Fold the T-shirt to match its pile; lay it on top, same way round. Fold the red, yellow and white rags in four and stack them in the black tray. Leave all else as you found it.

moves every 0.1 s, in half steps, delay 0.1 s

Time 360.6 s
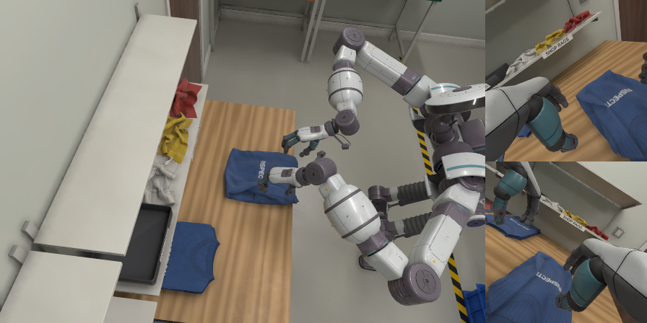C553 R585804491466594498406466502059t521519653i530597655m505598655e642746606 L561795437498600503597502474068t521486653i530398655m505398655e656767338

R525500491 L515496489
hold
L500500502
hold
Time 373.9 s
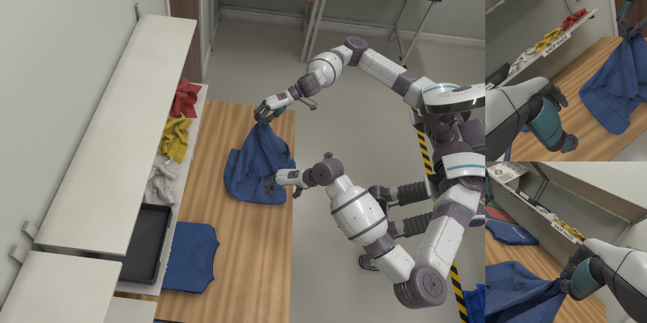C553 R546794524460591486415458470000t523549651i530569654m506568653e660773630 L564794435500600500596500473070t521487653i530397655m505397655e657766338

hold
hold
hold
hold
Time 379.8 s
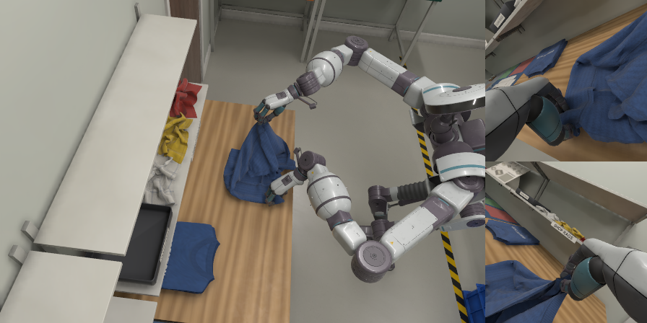C553 R546794525460591486414458470000t523549651i530569654m506568653e661773630 L567846459499600500587500549031t523462651i530413653m506410653e631785364

Lt499505501i500501500m500500501
Lt499509502i500498501m500498501
Lt499511502i500495501m500497501
Lt500510501
Lt500509501i500495501m500497501
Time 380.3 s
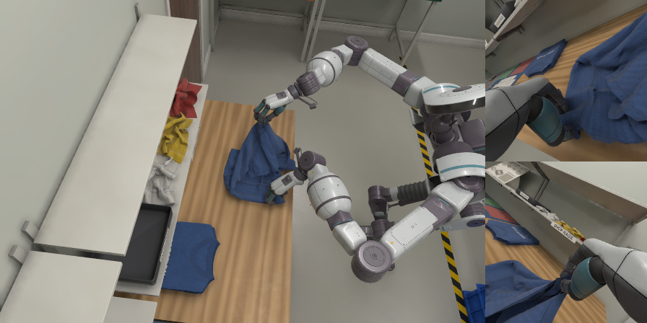C553 R546794525460591486415458470000t523549651i530569654m506568653e661773630 L567846459499600500587500549038t521470653i530412654m506411654e631785364

Lt500507501i500495501
Lt500506501i500495501
Lt500500501i500499500m500501500
Lt500495500i500501500
Lt501491498i500504499m500503499
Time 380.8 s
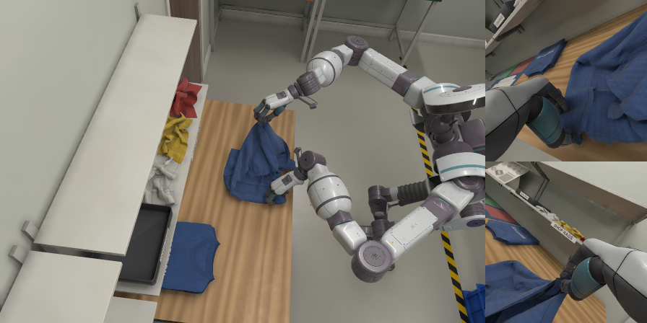C553 R546794525460591486415458470000t523549651i530569654m506568653e661773630 L567846459500600501587500549045t521475654i530411654m506410655e631785364

Lt501488498i500506499m500503499
Lt501489498i500507499m500503499
Lt501488498i500509499m500504499
Lt501487497i500510498m500506499
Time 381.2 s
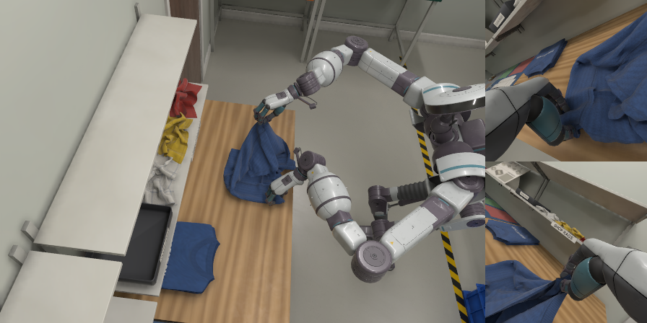C553 R546794525460591486414458470000t523549651i530569654m506568653e661773630 L567846459500600500587500549030t522464652i530415653m506413653e631785364

Lt501488497i500510498m500506499
Lt500490497i500509498m500506499
Lt500495499i500506499
Lt500496499i500505499m500503500
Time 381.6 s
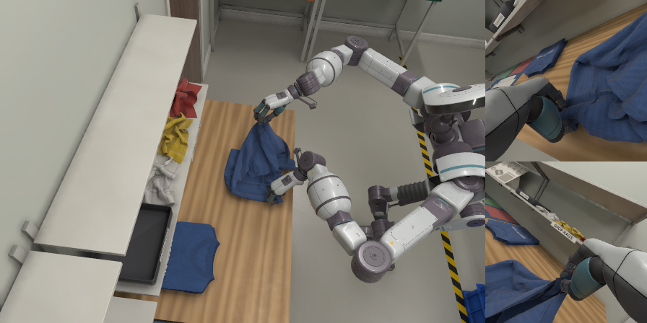C553 R546794525460591486414458470000t523549651i530569654m506568653e661773630 L567846459500600500587500549010t523452649i530424652m506420652e631785364

Li500505500
Lt500494498i500506499m500503500
Lt500493499i500507499m500503500
Lt501491498i500508498m500504500
Lt501489497i499510498m500505499
Lt501488496i499511497m500506499
Lt501487496
Lt501486495i500512496m500506498
Lt501485495
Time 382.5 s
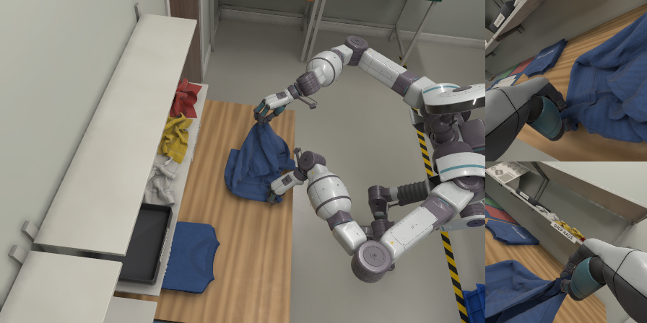C553 R546794525460591486414458470000t523549651i530569654m506568653e661773630 L567846459499600500587500549005t523451651i530427653m506425653e631785364

hold
Li500513496
Lm500506498
hold
Lt501484494
Lm501506498
hold
Li499514496
hold
Lm500506498
Lt501483494i500514495m500507498
hold
Lt501482494
Li500514495
Lt501482493i500515495m500507497
L500506500
R499500504 L500500500498502500500
R499498506 L500492500498504502500t501481493
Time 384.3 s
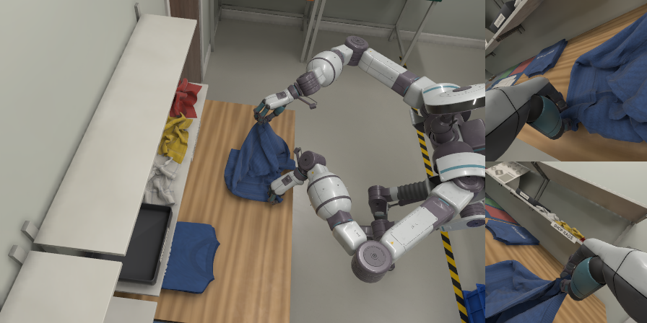C553 R546794525460591486414458470000t523549651i530569654m506568653e661773631 L567846459500600500587500549004t523452651i530427654m505427654e631785364

R498494510 L500482498498504502500
R499490512e507488506 L499468496500506502500m501507497e504478493
R498488516 L499462496499508504500i499516494e504472493
R498486518 L497456495497508503500m501508497
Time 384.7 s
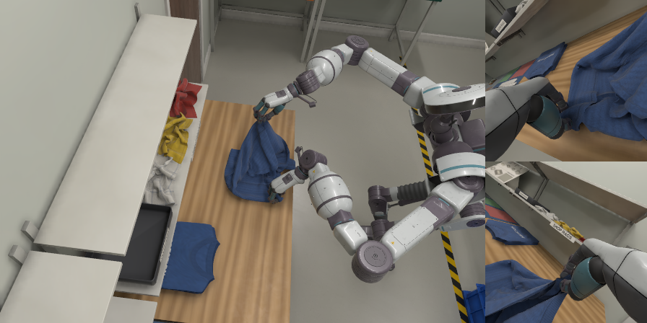C553 R545793527460591486415458470000t523549651i530569654m506568653e662772632 L566841458498600499589503545004t523451652i530427655m506427654e632781363

R498486520 L495454495497510503500
R497482522 L493450494499512506500
R498478526 L492446490499512506500
R497470532 L490440488499516506500e515472481
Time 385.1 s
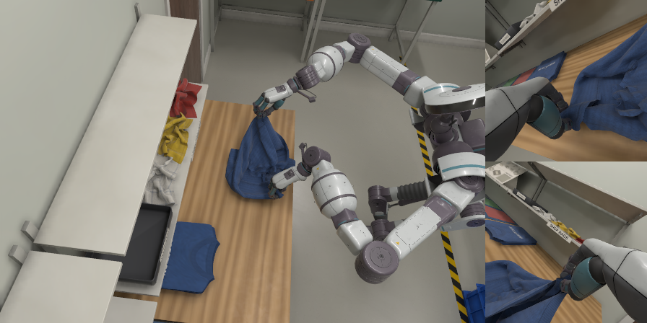C553 R545790531460591486414458470000t523549651i530569654m506568653e664771633 L565832457494600497592506539004t523452652i530427655m506428654e633778361

R496462538500502502500 L487436487499518506500e517468477
R495458540 L483432486498520508500e523470470
R495456540500502500500 L481428485500522508500e525472473
R494452544500502500500 L478426481500522508500e527474469
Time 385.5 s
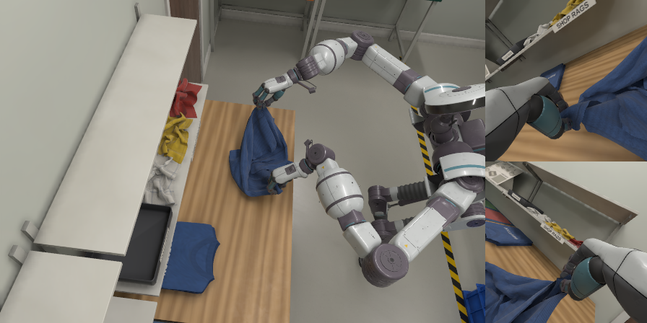C553 R544782539459590486415457471000t523549651i530569654m506568653e667768635 L562818455489599497596511527004t524452652i530427655m506428654e637772356

R494452546500502502500 L476422480500522508500e524476475
R493450548500502502500 L475422482498524508500e524478475
R493448548500504502500 L473422484500524510500e523478479
R494446546 L471422481500522510500e523476479
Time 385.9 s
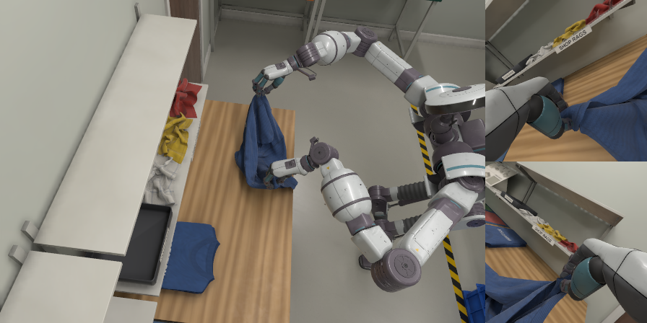C553 R542772548458590487415456472000t523549651i530569654m506568653e670764638 L557802451483599498598517510003t524451652i530427655m506428654e642766350

R493448541500502502500 L471424481500520508500
R491450539500504502500 L472426486502518509500
R490456537 L472428488502516509500
R488456534500502502500 L472430490502514509500e507480495
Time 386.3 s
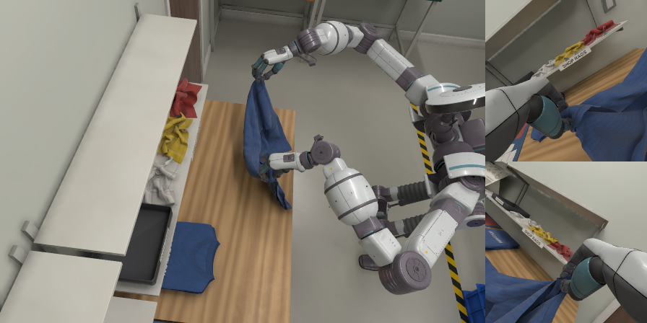C553 R540761558457589487414455474000t523549651i530569654m506568653e672760639 L550785447476597501597524495003t524451652i530427655m506428654e646762347

R489456532e502480498 L472434490503512507500e505486495
R489458530500502502500 L469434491503512507500e502486498
R488456528 L467434491502512509500e497482503
R486458528502504502500 L467432493502512509500e499482506
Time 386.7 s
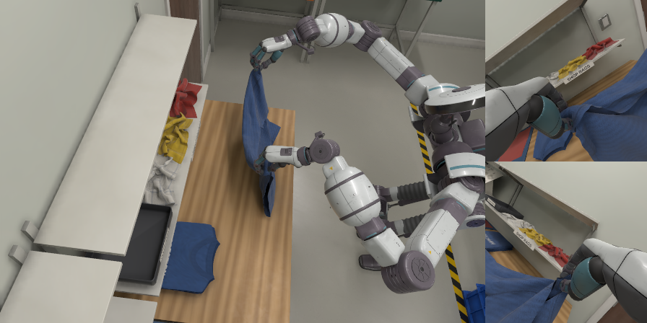C553 R537750565455589487415454476000t523549651i530569654m506568653e673755638 L542769445471596505594529484003t524451652i530427655m506428654e647757347

R485460529 L467436493502512509500e494486509
R485458529500502502500 L463436492502512509500e494486509
R486458528500502502500 L462434494502510509500
R484460525500502502500 L462436494502510509500
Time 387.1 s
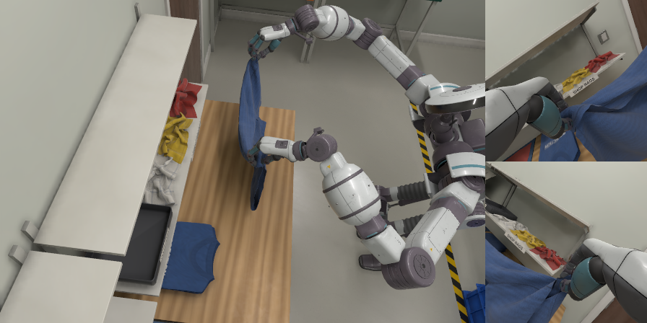C553 R534741572454588488415453477000t523549651i530569654m506568653e671752637 L535754443466594509591535476003t524451652i530427655m506428654e645754349

R484458525500502502500 L461436493503510507500
R482460525500504502500 L459438493505510507500
R482458525 L458438497504508509500e485480521
R480460524502502502500 L456436494502508509500
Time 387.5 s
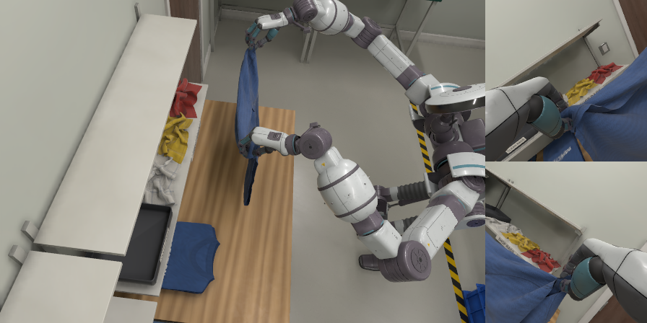C553 R531733576453588488415452479000t523549651i530569654m506568653e669750635 L527742442463592513587539471003t524451652i530427655m506428654e642752353

R481460522502502502500 L458436497502508509500
R481460522500504502500 L455438498504506509500
R479460520 L453440498504506509500
R482464518502502502500 L458446497502504509500e483480529
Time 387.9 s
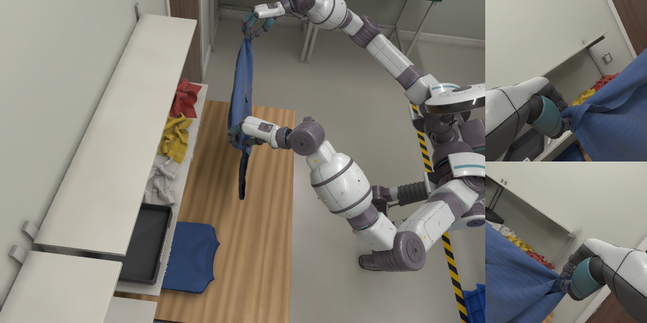C553 R526723582452587489415451481000t523549651i530569654m506568653e664745630 L516727442458589518583545466003t524451652i530427655m506428654e636747361

R484470515502502502500 L464454498502502509500e486482526
R488476510 L473464500503502507500e489488520
R492484508500502502500 L482476500t500481493
R495490503 L490488500
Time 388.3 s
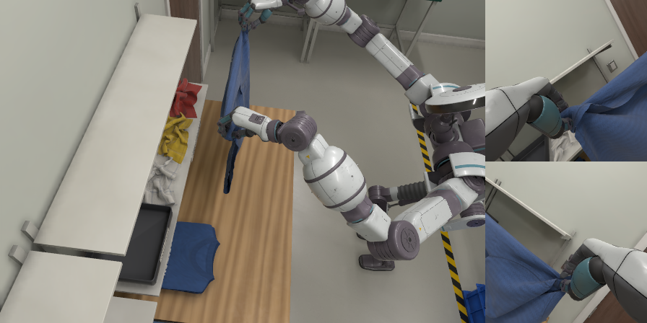C553 R522718585451587489415450481000t522549651i530569654m506568653e662743627 L508718441455587520580549465003t524451652i530427655m506428654e633743366

L496496499
hold
Li500517494
hold
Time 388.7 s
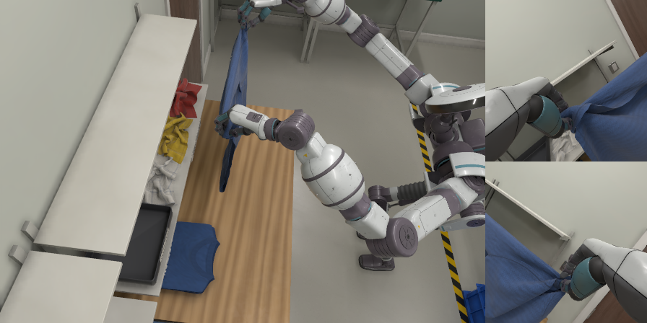C553 R522717585451586489416450482000t522549651i530569654m506568653e662743627 L507717441455587520580549465003t525451652i530427655m506428654e632743367

hold
hold
hold
hold
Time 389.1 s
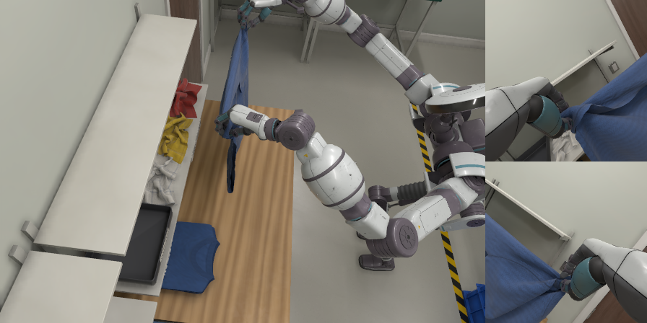C553 R522717585451586489416450482000t522549651i530569654m506568653e662743627 L507717441455587520580550465003t525451652i530427655m506428654e633743367

hold
hold
hold
hold
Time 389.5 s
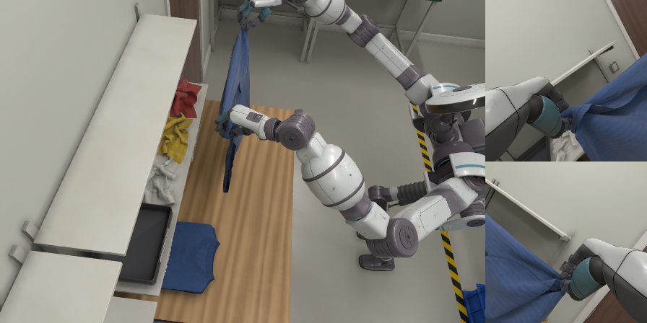C553 R522717585451586489416450482000t522549651i530569654m506568653e662743627 L507717441455587520580550465003t525451652i530427655m506428654e633743367

hold
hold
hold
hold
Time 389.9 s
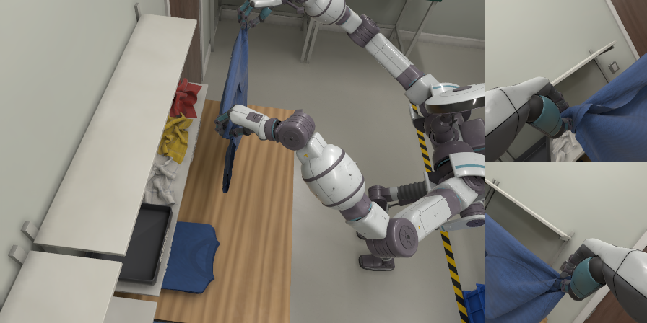C553 R522717585451586489416450482000t522549651i530569654m506568653e662743627 L507717441455587520580550465003t525451652i530427655m506428654e633743367

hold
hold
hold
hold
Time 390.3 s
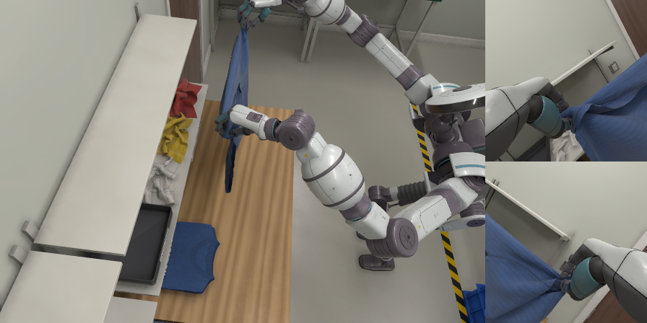C553 R522717585451586489416450482000t522549651i530569654m506568653e662743627 L507717441455587520580550465003t525451652i530427655m506428654e633743367

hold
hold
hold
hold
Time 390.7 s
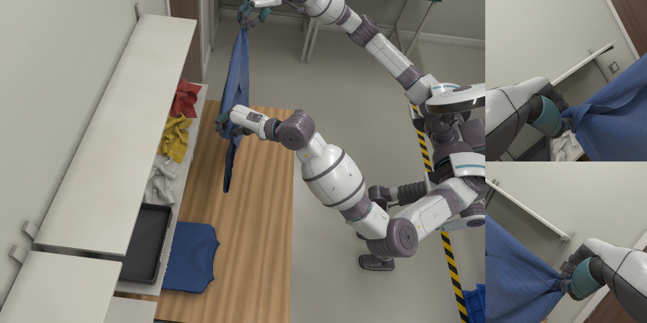C553 R522717585451586489416450482000t522549651i530569654m506568653e662743627 L507717441455587520580550465003t525451652i530427655m506428654e633743367

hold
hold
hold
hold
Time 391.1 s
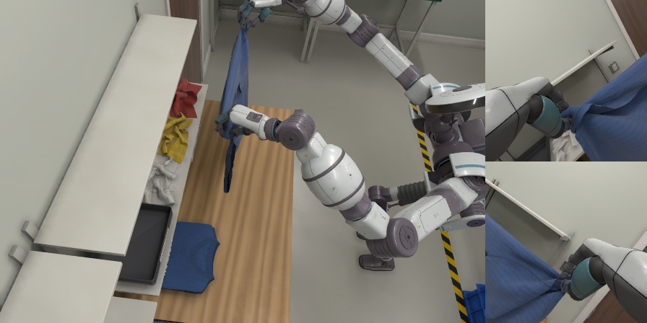C553 R522717585451586489416450482000t522549651i530569654m506568653e662743627 L507717441455587520580550465003t525451652i530427655m506428654e633743367

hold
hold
R485500503 L485500501
R466500505 L467500503
R445506506e469488466 L445504506
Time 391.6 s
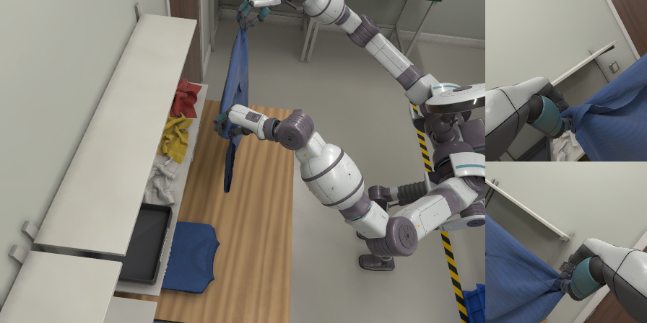C553 R520717585451586489416450481000t522549651i530569654m506568653e661743627 L505717441455587520580550465003t525451652i530427655m506428654e632743368

R434510510 L433510506
R434514510 L433514506500500502500
R441518507 L441518505
R457520507 L456522504e488500528
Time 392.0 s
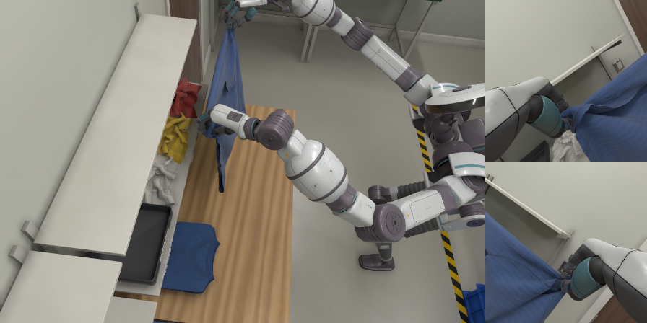C553 R505720587452587489415450481000t522549651i530569654m506568653e651741615 L490720443455587520580549465003t525451652i530427655m506428654e624742381

R474526505 L475526501e494506509
R495538503 L496536499e501522486
R511550498 L511550498e510532465
R521556499 L521556497
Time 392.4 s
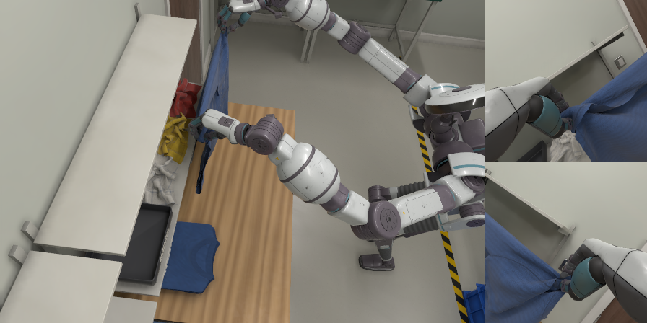C553 R502727587451587489415450481000t522549651i530569654m506568653e649744614 L487727443455587520579550465003t525451652i530427655m506428654e624744381

R529554498 L528556496
R537552498 L536554494
R544544496500500498500 L542546495500500498500
R550538495e542516542 L548540494
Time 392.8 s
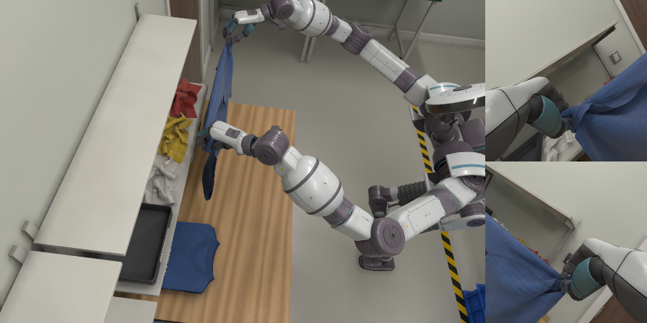C553 R509739586451587490415450482000t522549651i530569654m506568653e658753626 L495740442454587520579550465003t525451652i530427655m506428654e629753368

R555538494501500496500e544514541 L553538491499500496500e529516453
R557538494e541516538 L557538492e531512454
R557536494499498496500e543518536 L557536492499502496500e535514453
R554540496499498496500e544516534 L555540492
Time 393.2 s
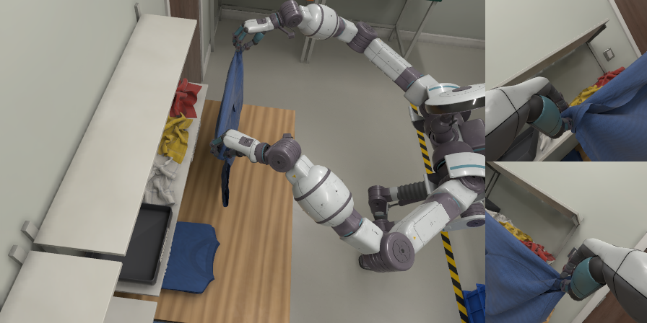C553 R521748585452587491415451481000t522549651i530569654m506568653e668756635 L507748441455588519580548465003t525451652i530427655m506428654e636757358

R550540495 L551542493499500496500
R548542494501500496500 L548544494499500496500
R548542496501500494500 L546542494
R546544494 L546544494499500496500
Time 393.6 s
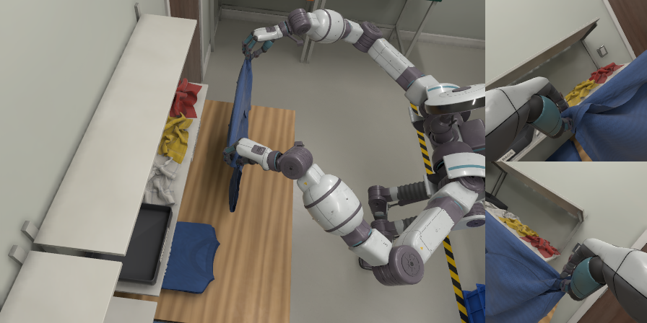C553 R532757584454588491414453481000t522549651i530569654m506568653e676760641 L517757440457588518581547465003t525451652i530427655m506428654e643762350

R544544494499500496500 L544546494e532510468
R544544496 L544546496499502496500
R546546496501500496500 L544546494499502496500
R544546497 L544548496499500496500
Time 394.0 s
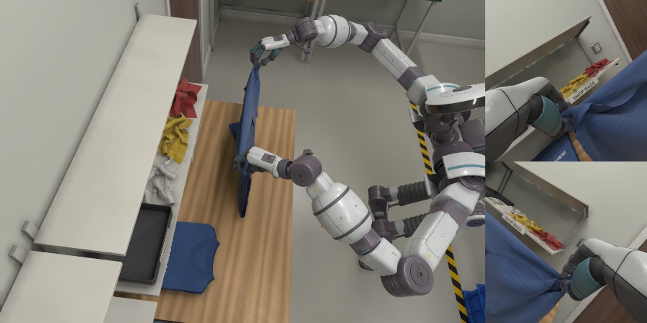C553 R540765583455589491413454481000t522549651i530569654m506568653e682763645 L526765439459589518582545464003t525451652i530427655m506428654e648764345

R544546497501498496500 L543546493499500496500
R544546496499498496500 L543548493
R544546496499500496500 L542546495499500496500
R542546495501500496500e534506514 L544546496
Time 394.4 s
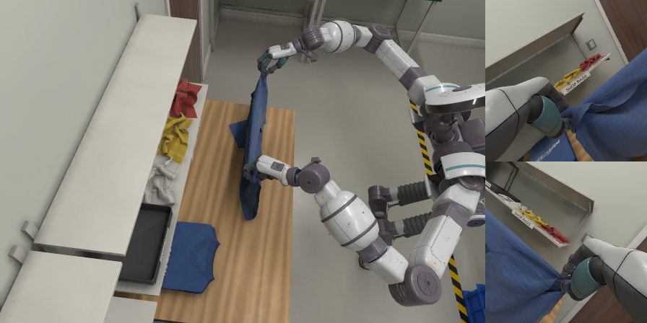C553 R551777582458590491412457481000t522549651i530569654m506568653e692768650 L536777438461590517583543464003t525451652i530427655m506428654e656769338

R542546495 L544544494498500498500
R546546496501500496500 L545546492498500498500e537506473
R548544494 L546546494499500496500
R546544494501500496500 L546544496
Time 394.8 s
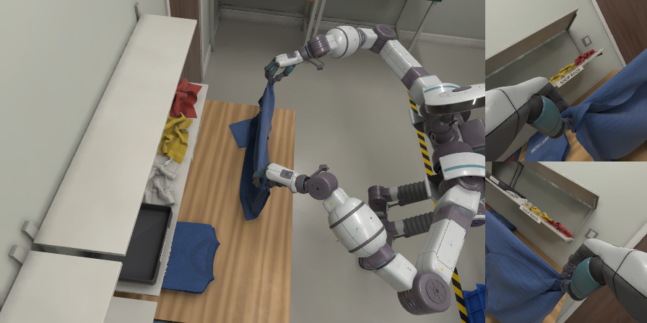C553 R561787581459591492411458481000t522549651i530568654m506568653e701770653 L546787437462591517584541464003t525451652i530427655m506428654e663771333

R546546496 L546546494
R544548496501500496500 L546548494498500498500
R544546496 L544548494499500496500
R542546495501500496500 L542548495
